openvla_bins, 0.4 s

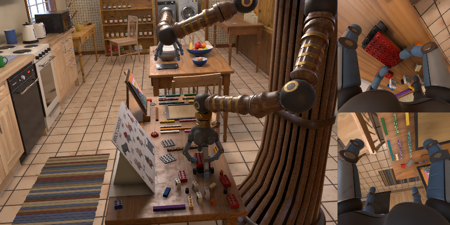R 4 -397 2262, 4 92 39, -83 25 -50, 195, tips 0 -110 179, 109 0 179, 0 109 179, -109 0 179. L 155 220 1464, 4 92 38, 100 -5 2, 50, tips 0 34 164, 116 0 177, 0 -35 164, -115 0 177. Base. Camera 1598, -4 -92 -39

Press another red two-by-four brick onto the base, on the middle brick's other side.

128 128 128 128 128 128 255 128 128 128 128 128 128 128 128 128 128 128 128 128 128 128 128 128 128 77 128 132 134 145 128 119 128 125 133 111 128 119 128 128 128
